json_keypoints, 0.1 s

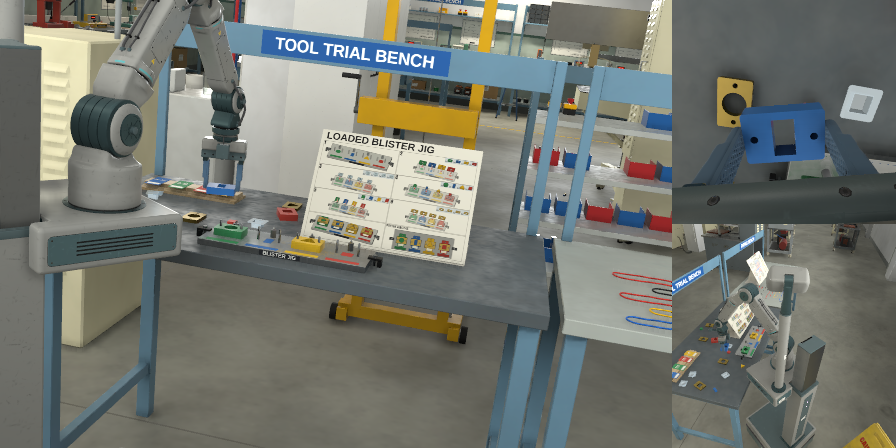R 486 201 942, 0 1 -100, 75 -66 0, 72. Base. Camera -678 -1470 1423, 66 70 -26, 74 -66 11
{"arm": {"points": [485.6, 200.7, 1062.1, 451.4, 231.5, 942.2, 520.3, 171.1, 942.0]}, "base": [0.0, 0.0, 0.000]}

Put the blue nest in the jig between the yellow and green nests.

{"arm": {"points": [484.8, 137.3, 1062.3, 455.6, 167.0, 942.6, 513.2, 109.0, 942.1]}}
